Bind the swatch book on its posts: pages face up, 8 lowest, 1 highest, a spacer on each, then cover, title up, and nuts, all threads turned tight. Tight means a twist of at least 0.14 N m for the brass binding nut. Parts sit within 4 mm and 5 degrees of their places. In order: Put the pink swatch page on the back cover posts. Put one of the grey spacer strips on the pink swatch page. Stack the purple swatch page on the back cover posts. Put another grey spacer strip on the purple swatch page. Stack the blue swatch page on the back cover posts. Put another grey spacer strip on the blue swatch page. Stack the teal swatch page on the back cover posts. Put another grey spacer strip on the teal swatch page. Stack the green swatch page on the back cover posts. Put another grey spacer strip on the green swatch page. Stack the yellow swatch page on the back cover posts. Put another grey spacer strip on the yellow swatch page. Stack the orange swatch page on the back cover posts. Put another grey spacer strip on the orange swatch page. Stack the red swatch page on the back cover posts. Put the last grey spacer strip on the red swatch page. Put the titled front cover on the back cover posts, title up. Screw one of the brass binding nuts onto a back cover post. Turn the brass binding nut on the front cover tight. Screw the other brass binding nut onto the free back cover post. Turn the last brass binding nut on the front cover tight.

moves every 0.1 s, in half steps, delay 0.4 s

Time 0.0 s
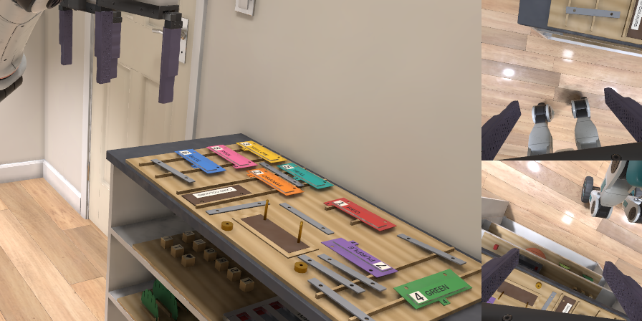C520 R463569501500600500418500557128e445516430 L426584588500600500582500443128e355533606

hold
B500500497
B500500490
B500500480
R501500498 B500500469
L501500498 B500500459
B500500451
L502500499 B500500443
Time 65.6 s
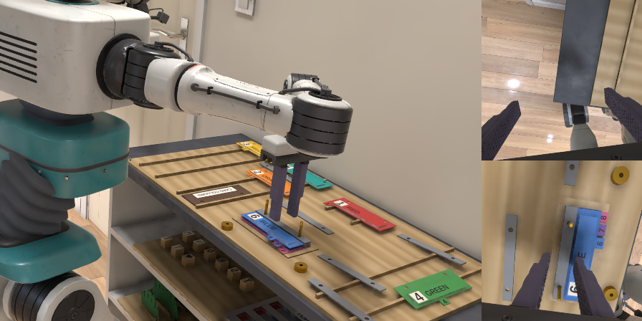C520 R538637545500600500419500441036e537565470 L441613646500600500579500439128e368552660

R530502626
R530504626
R530514626
R530528626e481504625
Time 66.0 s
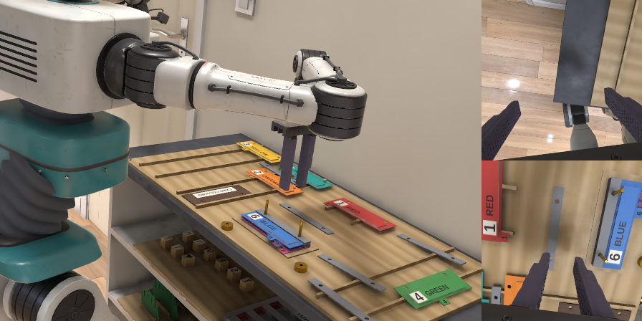C520 R543630569499600500419499441036e546564494 L441614646500600500579500439128e368552660

R529538615
R525540600
R518534565
R511520530
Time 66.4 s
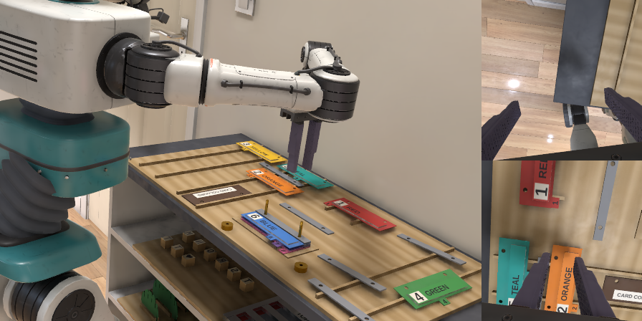C520 R549631597499600499419499441036e547566522 L441614646500600500579500439128e368552660

R506510510
hold
hold
hold
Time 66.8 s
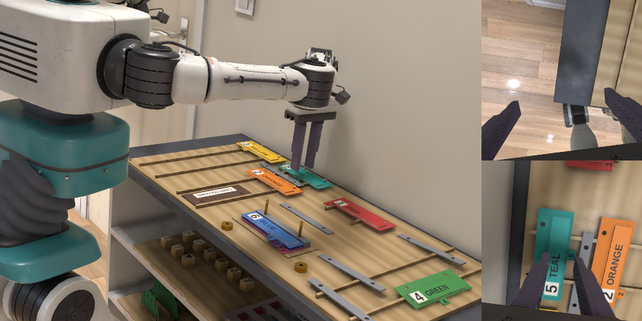C520 R554639618499600499419499441036e540568545 L441614646500600500579500439128e368552660

hold
R502506501
R502514501
R500516500
R500516500
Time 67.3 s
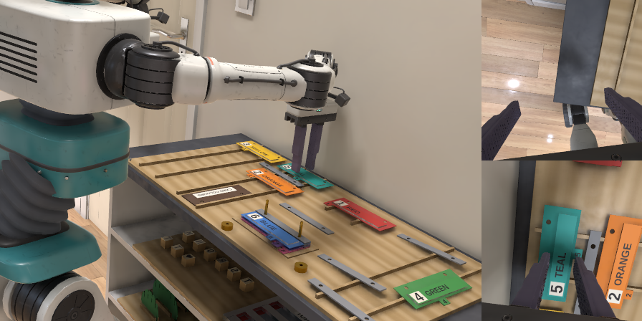C520 R554640619500600500419500441036e539569545 L441614646500600500579500439128e368552660

R500512500
R500506500
R500502500
hold
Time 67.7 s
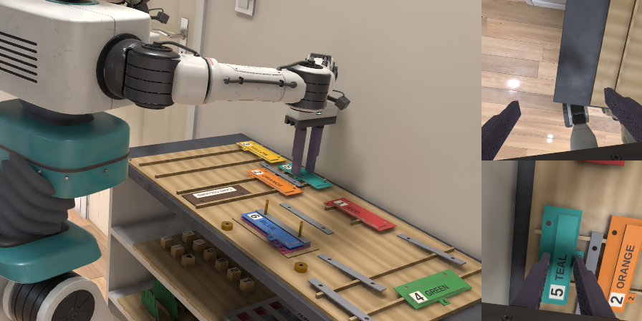C520 R555642619500600500419500441036e539570546 L441614646500600500579500439128e368552660

hold
R500500500500500500486
hold
hold
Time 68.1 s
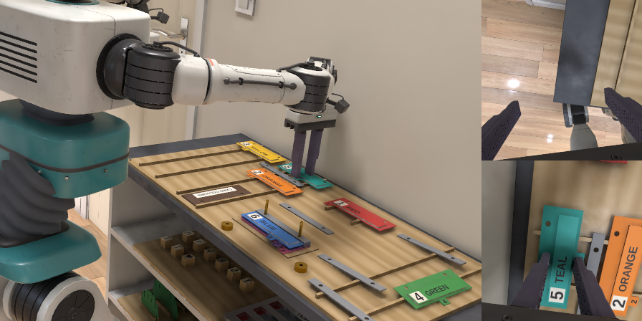C520 R555644619500600500419500441036e539571546 L441614646500600500579500439128e368552660

hold
R500498500
R499486498500500500492
R497468489
R489446458
R477434423
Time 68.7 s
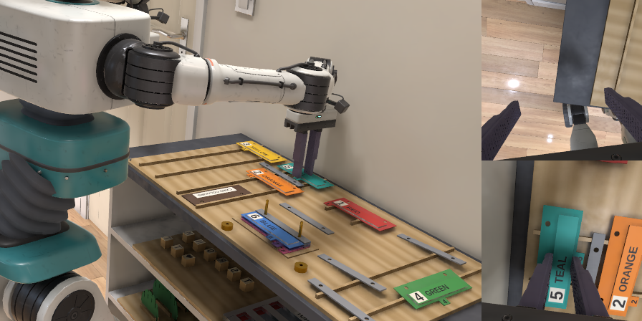C520 R555644619500600500419500441027e539571546 L441614646500600500579500439128e368552660

R470450395e534476387
R465478377e527486377
R461494367e516494372
R459500367e503500372
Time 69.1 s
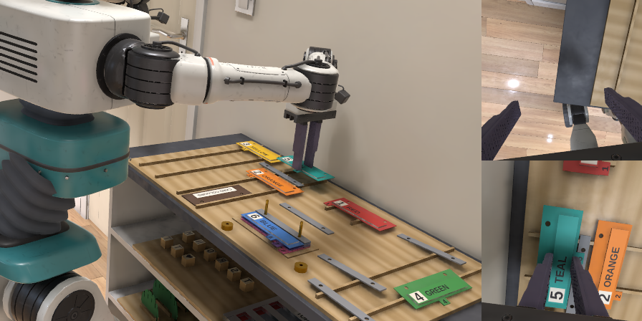C520 R553635613501600501419501441027e542568540 L441614646500600500579500439128e368552660

R461500367e492496374
R461502367
R461502367
R460504369
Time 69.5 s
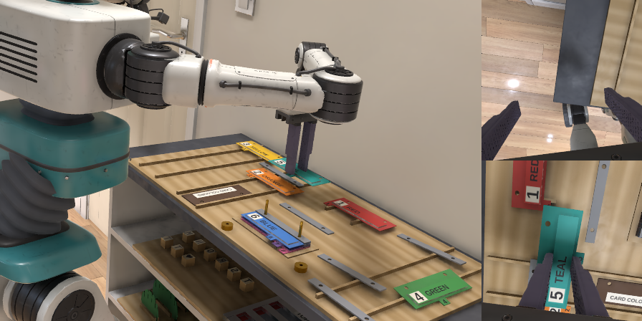C520 R545630586501600501419502441027e548564514 L441614646500600500579500439128e368553660

R464508381
R469512399
R480510435
R490506468
